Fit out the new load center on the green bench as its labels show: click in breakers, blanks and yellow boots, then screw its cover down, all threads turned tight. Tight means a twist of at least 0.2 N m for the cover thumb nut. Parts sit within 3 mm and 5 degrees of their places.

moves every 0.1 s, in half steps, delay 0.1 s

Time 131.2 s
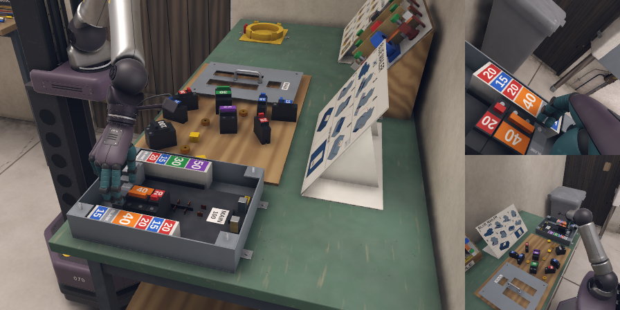C534 R445648432501600499472500404058t515509624i524582625m507583625r490541561l479540557e435553536

Rr500500502
R497496501r500500502l501499502
Rr500500502
R499492502r500500502
R499482502
R500468504500498500500
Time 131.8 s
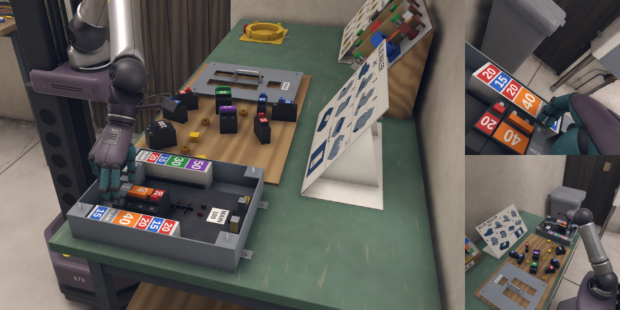C534 R445647432501600499472500404058t515510624i524583625m507583625r490540566l479539560e435553536

R508454512500496500500
R518450523500494500500
R540454544500490500500
R561466566500484500500
R587476591500480500500
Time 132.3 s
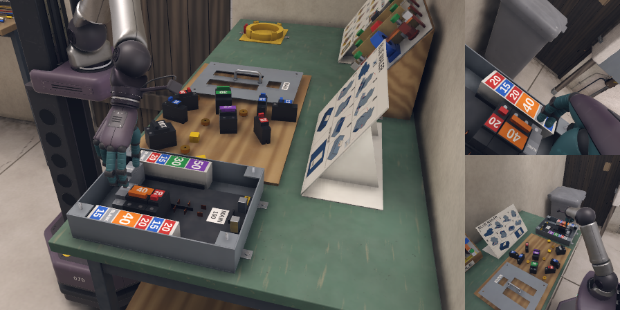C534 R449638437501600499476500403058t515510624i524583625m507583625r490540566l479539560e433549541

R602482610500478500500
R614488622500478500500
R618492628500478500500
R622494630500478500500
R622496630500478500500
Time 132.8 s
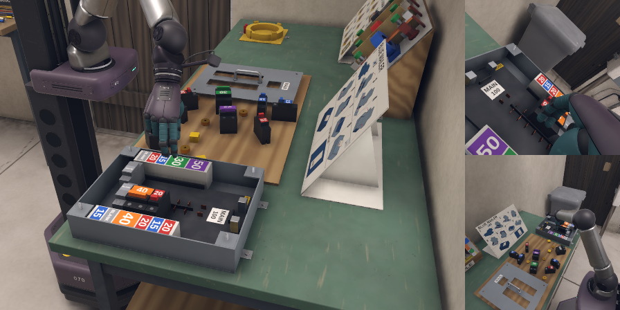C534 R473635460501600499492499400058t515510624i524583625m507583625r490540566l479539560e436543557

R624496631500478500500
R622498630502478501500
R622498630502478501500e514502552
R621500627500476500500
R619500627501476498500
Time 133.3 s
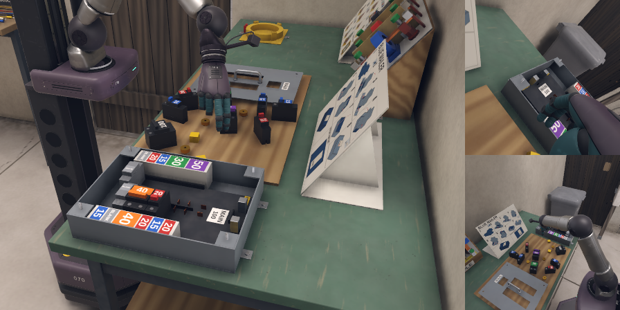C534 R500635488500600499508499400058t515510624i524583625m507583625r490540566l479539560e440542572

R614500622501478498500
R601498608501478498500
R583500589500480500500
R558500562500484500500
R537498540500490500500
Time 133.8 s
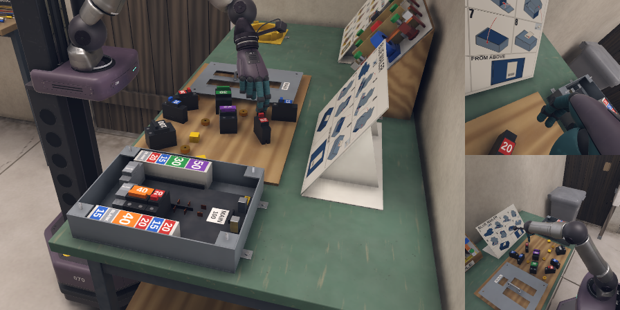C534 R522635511501600499524499403058t515510624i524583625m507583625r490540566l479539560e445544581

R517498521
hold
hold
R498500499
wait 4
R497498497
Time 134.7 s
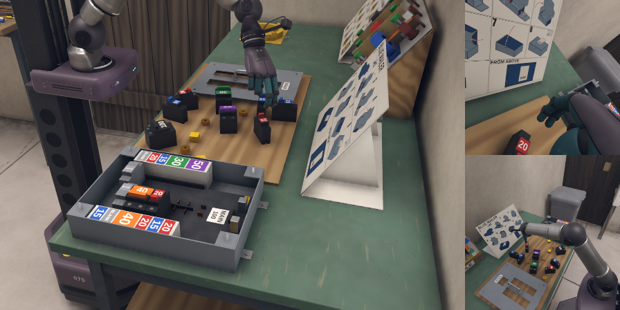C534 R526635515501600499527499404058t515510624i524583625m507583625r490540566l479539560e446545582

hold
R497498497
hold
hold
R496516498502500501500
R496532500
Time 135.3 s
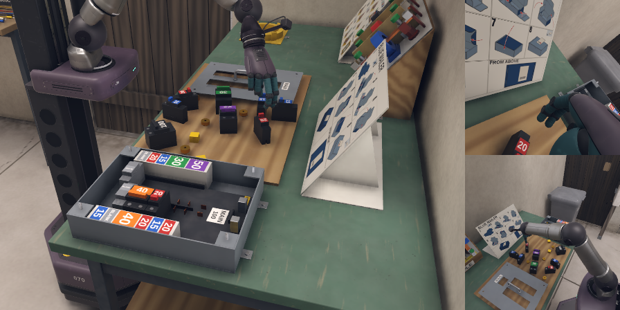C534 R526635515501600499527499404058t515510624i524583625m507583625r490540566l479539560e446545582

R495546502
R495548502
R497552501
R497556501
R497548501
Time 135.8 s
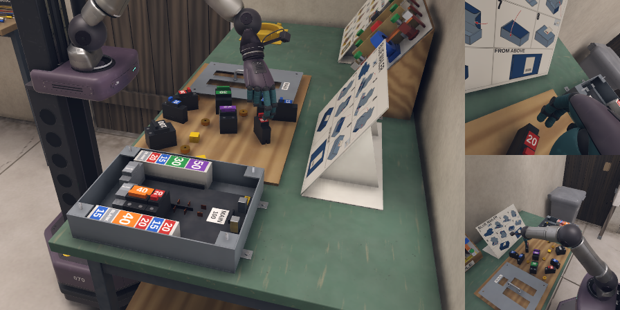C534 R526645515500600500527500404058t515510624i524583625m507583625r490540566l479539560e450548582

R497536501
hold
hold
R498500499
hold
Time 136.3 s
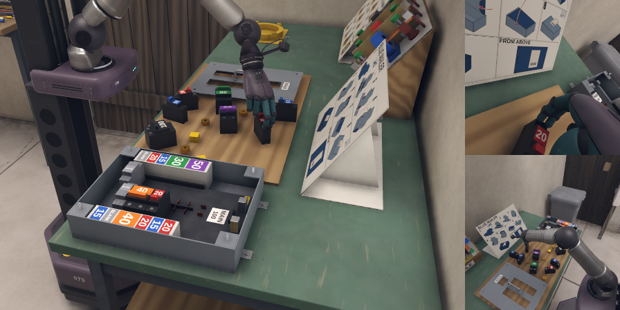C534 R525651515500600500527500404058t515510624i524583625m507583625r490540566l479539560e453551583

hold
hold
hold
R498500499503504499500t500506500i499494500m500495500
R500502500503506499500t500513500i499488500m500488500
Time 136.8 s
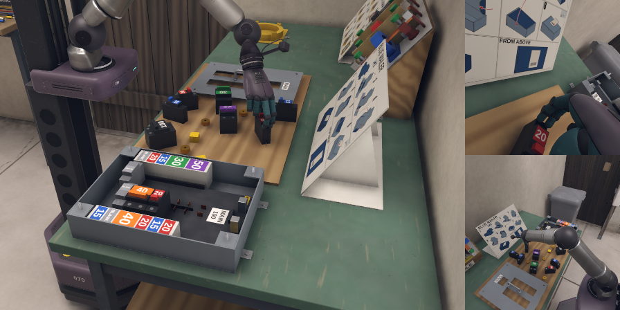C534 R525651515500600500527500404057t515510624i524582625m506582625r490540566l479539560e453551583

Ri500488500
Rt500511500i500489500m500488500
Rt501503499i499500500m500501500
R497502501t502514497i499495499m500497498r500500498l500500498
Rt503525493i499490497m499492496r500500497l500500497
Rt503527493i499487497m499490497l501500497
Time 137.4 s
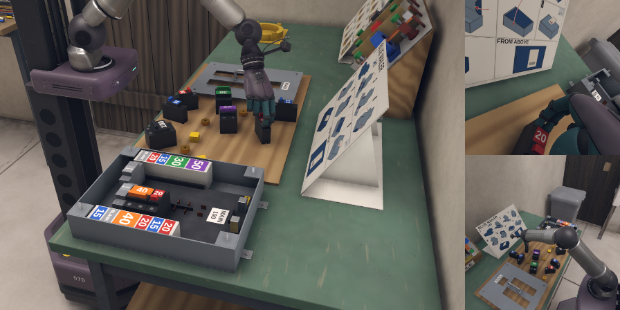C534 R526651515501600501525501403039t515519624i523573625m507573625r490540566l479539559e453552582

Rt502528492i498484496m499487496r500500497l501500497
Rm500487497r500500497
Rl500500498
R496498498r499500497l500500498
R498488499
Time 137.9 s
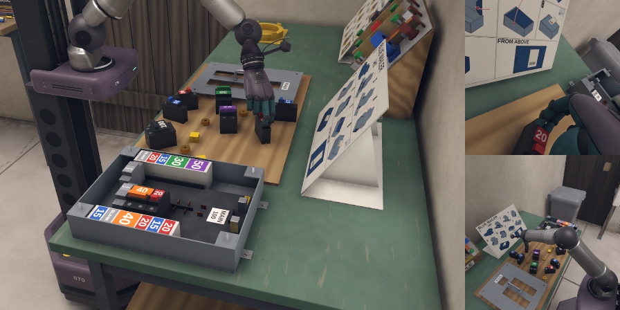C534 R526651515501600501525500403036t515521624i523572625m506572625r491540561l479539555e453552583

R498472499r500501497l500501498
R498446499
R496424498500500500500
R496410498r499501498l500501499
R498406499
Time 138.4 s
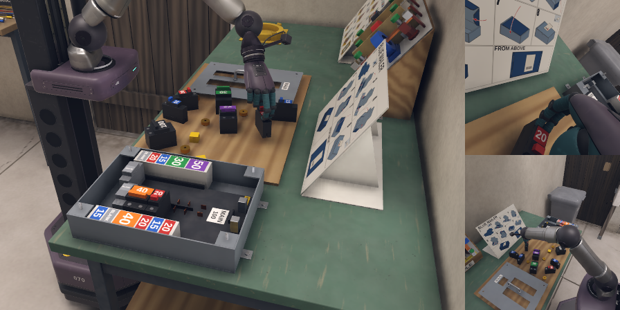C534 R526644515500600501525501403036t514521624i523572625m507572625r490541557l479540552e450549582

R498416499
R497434501i499485497r500502499l500501499
R498460499
R498480499
hold
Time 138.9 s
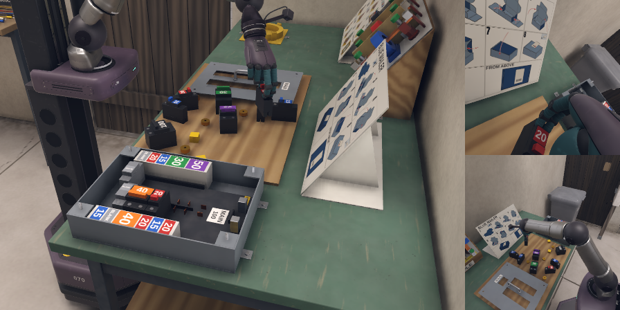C534 R526628515500600501525501403036t514521624i524572625m507572625r490543556l478542551e444544582

hold
hold
R488488493500502500500
R478480481500506500500
R455478463500512500500
R435482445500516500500
